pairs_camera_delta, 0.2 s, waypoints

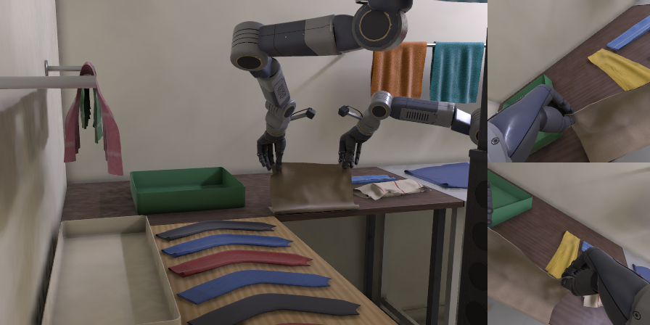R 323 5 1744, -19 97 16, -26 -21 94, 0, tips 16 40 125, 21 52 126, 4 48 126, -13 47 121, -28 49 110. L 106 11 1703, 7 97 23, 25 21 -95, 0, tips 13 -41 125, 23 -50 125, 4 -49 126, -13 -47 122, -28 -49 109. Base. Camera 468, 0 -98 -19

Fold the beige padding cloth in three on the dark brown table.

R: position x=-3 y=+3 z=+12 rotation rx=-1.0 ry=+0.1 rz=-0.5 thumb thumb_x=+1 thumb_y=+20 thumb_z=-8 index index_x=-1 index_y=-14 index_z=-5 middle middle_x=+0 middle_y=-5 middle_z=-3 ring ring_x=+0 ring_y=+0 ring_z=+0 little little_x=+0 little_y=+0 little_z=+0 | L: position x=-3 y=+4 z=+11 rotation rx=-1.5 ry=+0.1 rz=-0.5 thumb thumb_x=+3 thumb_y=-19 thumb_z=-7 index index_x=-3 index_y=+11 index_z=-5 middle middle_x=+1 middle_y=+7 middle_z=-4 ring ring_x=+0 ring_y=+0 ring_z=+0 little little_x=+0 little_y=+0 little_z=+0 | base forward=+0 left=+0 turn_left=+0.0
